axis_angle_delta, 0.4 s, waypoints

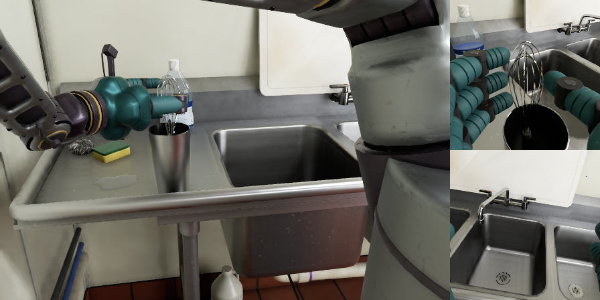R 674 -53 1250, 64 76 -14, 77 -62 13, 202, tips 0 -119 232, 37 116 235, 0 116 235, -37 116 235. L 151 718 1129, 98 14 -15, 15 -98 9, 49, tips 0 41 232, 37 -32 235, 0 -36 235, -37 -30 234. Camera -501 82 1385, 75 53 -40, 58 -82 0

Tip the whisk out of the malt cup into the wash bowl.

right position: 0.0 0.0 0.0; rotation: 0.76 -0.48 0.43 0.1
left position: 0.0 0.0 0.6; gripper: 3.3; thumb: 0.0 -1.8 -0.5; index: 0.0 0.6 -0.2; middle: 0.0 1.1 -0.2; ring: 0.0 0.6 -0.2
